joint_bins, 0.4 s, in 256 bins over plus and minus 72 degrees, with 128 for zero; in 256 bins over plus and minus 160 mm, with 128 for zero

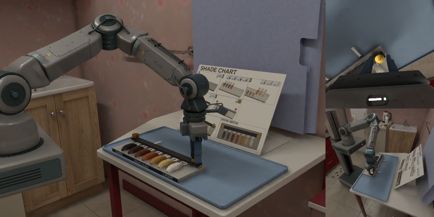R joints -16 67 -61 98 68 61 132, 550 -213 60, 0 1 -100, -38 -92 -1, 38. Torso joints 542. Base. Camera -50 -1037 510, 49 83 -27, 85 -52 -5

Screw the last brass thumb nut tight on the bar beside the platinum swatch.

122 119 121 135 126 128 126 127 128 128 128 128
